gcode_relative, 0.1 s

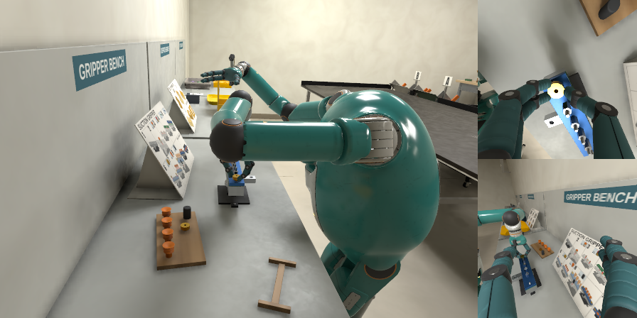R 523 -285 378, 24 96 -13, 97 -24 3, 126, tips 0 -75 146, 12 74 147, -12 74 147. L 379 56 125, 0 3 -100, 97 -24 -1, 18, tips 0 18 145, 12 -17 146, -12 -17 146. Base. Camera 222 1000 536, 15 -93 -35, -98 -18 5

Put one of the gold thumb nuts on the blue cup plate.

T2 G91 G1 X-0.1 Y-0.3 Z0.0 A0.0 B0.5 C-11.9 S2.7
